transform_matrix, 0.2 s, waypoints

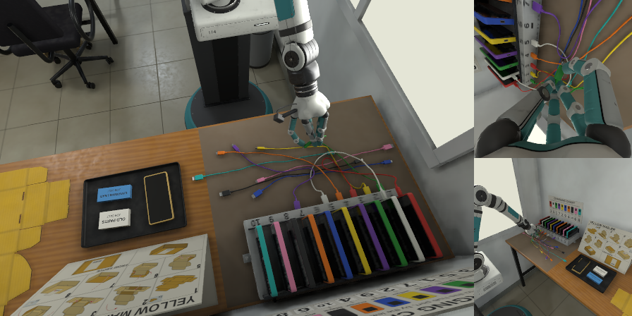R 648 184 950, 60 18 -78, -67 65 -36, 0, tips 0 -6 150, 36 -12 146, 7 3 150, -3 8 151, -9 0 151. Base. Camera 929 -98 1599, -38 6 -92, 20 98 -2
matrix: -0.437 -0.668 0.602 0.648 -0.738 0.649 0.183 0.184 -0.513 -0.365 -0.777 0.950; gripper: 0.000; thumb: 0.000 -0.006 0.150; index: 0.036 -0.012 0.146; middle: 0.007 0.003 0.150; ring: -0.003 0.008 0.151; little: -0.009 0.000 0.151
base: 0.000 0.000 0.000

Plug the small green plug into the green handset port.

matrix: -0.293 -0.702 0.649 0.664 -0.793 0.558 0.246 0.198 -0.535 -0.442 -0.720 0.950; gripper: 0.006; thumb: 0.000 0.010 0.142; index: 0.026 -0.009 0.142; middle: -0.007 -0.009 0.140; ring: 0.007 -0.010 0.141; little: 0.011 0.003 0.140
